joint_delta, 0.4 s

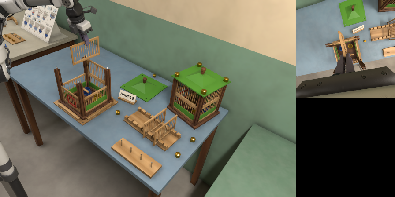R joints -62 106 66 122 77 94 -62, 661 -18 374, 26 -1 -97, -2 -100 0, 5. Torso joints 677. Base. Camera 14 -886 889, 63 46 -63, 63 -77 7

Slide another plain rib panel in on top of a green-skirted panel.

R358457481525501509614495
